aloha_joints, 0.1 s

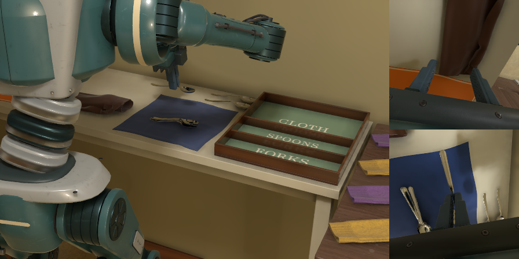R joints 63 42 -78 109 55 -88 -10, 464 -171 79, 24 -7 -97, 94 -25 25, 5. L joints 59 34 -69 94 66 -94 -48, 473 153 67, -1 0 -100, -98 21 1, 60. Torso joints 377. Base. Camera -992 -493 719, 87 16 -46, 18 -98 1
[1.037, 0.588, -1.202, 1.634, 1.144, -1.649, -0.835, 0.54, 1.108, 0.725, -1.367, 1.899, 0.961, -1.543, -0.171, 0.04, 0.377, 0.000, 0.000, 0.000]

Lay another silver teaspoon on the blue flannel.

[1.037, 0.588, -1.202, 1.634, 1.144, -1.649, -0.834, 0.54, 1.045, 0.765, -1.389, 2.062, 0.912, -1.577, -0.053, 0.04, 0.377, 0.000, 0.000, 0.000]
